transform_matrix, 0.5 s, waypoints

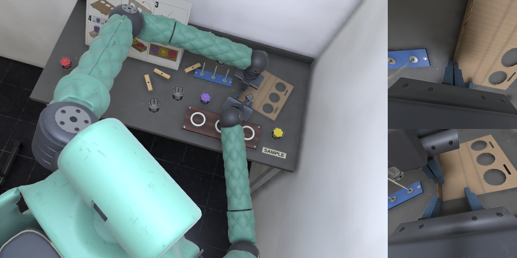R 762 178 17, 76 25 -61, 32 -95 0, 56. L 803 220 22, 1 0 -100, 31 -95 0, 1. Base. Camera 61 -101 1349, 31 22 -93, 76 -65 10
right matrix: 0.575 0.315 0.755 0.762 0.194 -0.949 0.249 0.178 0.795 0.004 -0.606 0.017; gripper: 0.056
left matrix: 0.952 0.308 0.005 0.803 0.308 -0.952 -0.004 0.220 0.004 0.005 -1.000 0.022; gripper: 0.001
base: 0.000 0.000 0.000

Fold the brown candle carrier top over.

right matrix: 0.585 0.313 0.748 0.762 0.193 -0.950 0.246 0.176 0.787 0.001 -0.616 0.008
left matrix: 0.949 0.314 0.000 0.803 0.314 -0.949 0.002 0.220 0.001 -0.002 -1.000 0.023; gripper: 0.016
